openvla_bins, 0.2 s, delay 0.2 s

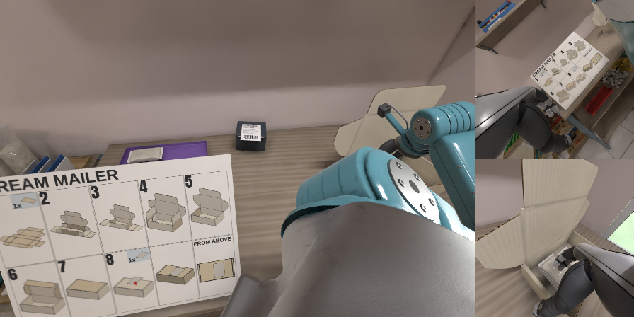R 377 15 562, -36 54 76, 84 -16 52, 76, tips 16 1 124, 22 93 125, 4 92 125. L -361 307 40, 1 67 74, 0 74 -67, 49, tips 15 -15 124, 21 -79 125, 4 -79 126. Base. Head -62 40. Camera 496, 0 -77 -64

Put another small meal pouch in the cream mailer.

107 128 124 133 99 129 204 128 128 128 128 128 128 128 128 128 128 128 128 128 128 128 131 128 128 128 128 128 128 128 128 128 128 128 128 128 128
